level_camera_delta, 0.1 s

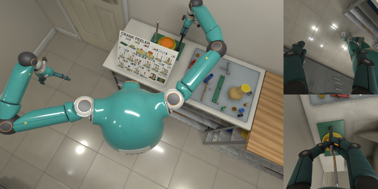R 298 907 740, -1 100 1, -48 0 -87, 4, tips 0 -13 145, 12 8 146, -12 8 146. L -510 854 358, 0 100 0, 100 0 10, 126, tips 0 75 145, 12 -74 147, -12 -74 147. Base. Camera 1131, 0 95 30, 100 0 0

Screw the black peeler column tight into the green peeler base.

R500500499499555500496t500514494i500490496m500492496 L500500500 B500500500
